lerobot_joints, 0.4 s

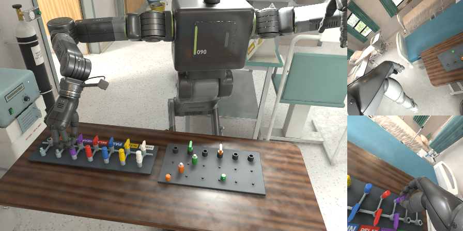R joints 121 95 -122 117 -124 65 -124, 404 -486 943, 0 0 -100, 90 -44 0, 5, tips 15 38 124, 24 57 125, 6 59 125, -10 43 56, -22 42 51. L joints 121 65 -65 121 95 -106 56, 352 268 1226, 0 0 -100, -100 0 0, 96, tips 15 12 123, 21 -106 124, 4 -106 125, -13 -107 122, -28 -104 102. Torso joints 285. Base. Camera 1052 -239 1476, -82 8 -57, 9 100 0
{"right_j1.pos": 121.1, "right_j2.pos": 95.2, "right_j3.pos": -121.6, "right_j4.pos": 117.3, "right_j5.pos": -123.8, "right_j6.pos": 65.2, "right_j7.pos": -123.9, "right_grip.pos": 5, "right_thumb_x.pos": 14.6, "right_thumb_y.pos": 38.5, "right_thumb_z.pos": 124.3, "right_index_x.pos": 24.4, "right_index_y.pos": 57.1, "right_index_z.pos": 125.2, "right_middle_x.pos": 5.7, "right_middle_y.pos": 59.5, "right_middle_z.pos": 124.7, "right_ring_x.pos": -10.4, "right_ring_y.pos": 42.8, "right_ring_z.pos": 56.2, "right_little_x.pos": -21.9, "right_little_y.pos": 42.0, "right_little_z.pos": 51.0, "left_j1.pos": 120.8, "left_j2.pos": 64.8, "left_j3.pos": -65.3, "left_j4.pos": 120.7, "left_j5.pos": 95.3, "left_j6.pos": -106.3, "left_j7.pos": 55.9, "left_grip.pos": 100, "left_thumb_x.pos": 15.1, "left_thumb_y.pos": 12.0, "left_thumb_z.pos": 123.1, "left_index_x.pos": 21.1, "left_index_y.pos": -105.7, "left_index_z.pos": 124.2, "left_middle_x.pos": 4.0, "left_middle_y.pos": -106.2, "left_middle_z.pos": 125.3, "left_ring_x.pos": -12.5, "left_ring_y.pos": -106.9, "left_ring_z.pos": 121.6, "left_little_x.pos": -28.1, "left_little_y.pos": -104.4, "left_little_z.pos": 102.2, "t1.pos": 284.7, "forward.pos": 0.0, "left.pos": 0.0, "turn_left.pos": 0.0}

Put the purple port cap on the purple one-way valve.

{"right_j1.pos": 120.4, "right_j2.pos": 95.2, "right_j3.pos": -122.1, "right_j4.pos": 117.2, "right_j5.pos": -124.5, "right_j6.pos": 64.3, "right_j7.pos": -123.3, "right_grip.pos": 0, "right_thumb_x.pos": 17.3, "right_thumb_y.pos": 53.5, "right_thumb_z.pos": 119.2, "right_index_x.pos": 22.2, "right_index_y.pos": 47.9, "right_index_z.pos": 121.6, "right_middle_x.pos": 5.6, "right_middle_y.pos": 53.0, "right_middle_z.pos": 122.0, "right_ring_x.pos": -10.7, "right_ring_y.pos": 43.1, "right_ring_z.pos": 56.1, "right_little_x.pos": -21.5, "right_little_y.pos": 42.0, "right_little_z.pos": 51.0, "left_j1.pos": 120.8, "left_j2.pos": 64.8, "left_j3.pos": -65.3, "left_j4.pos": 120.7, "left_j5.pos": 95.3, "left_j6.pos": -106.3, "left_j7.pos": 55.9, "left_grip.pos": 100, "left_thumb_x.pos": 15.1, "left_thumb_y.pos": 12.0, "left_thumb_z.pos": 123.1, "left_index_x.pos": 21.1, "left_index_y.pos": -105.7, "left_index_z.pos": 124.2, "left_middle_x.pos": 4.0, "left_middle_y.pos": -106.2, "left_middle_z.pos": 125.3, "left_ring_x.pos": -12.5, "left_ring_y.pos": -106.9, "left_ring_z.pos": 121.6, "left_little_x.pos": -28.1, "left_little_y.pos": -104.4, "left_little_z.pos": 102.2, "t1.pos": 284.7, "forward.pos": 0.1, "left.pos": 0.0, "turn_left.pos": 0.0}
